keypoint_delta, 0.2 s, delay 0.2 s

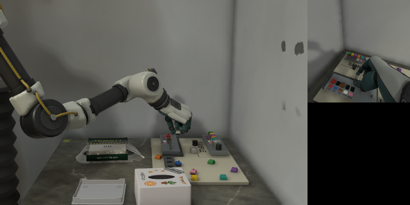R 83 340 1251, 1 88 47, 100 -1 0, 4, tips 15 32 125, 16 60 126, 7 44 71, -10 41 63, -22 39 57. Camera 411, 0 19 98, 100 -1 0

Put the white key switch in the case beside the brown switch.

R473521521506499501497500500t500504499i500498499m500500500r500500500l500500500
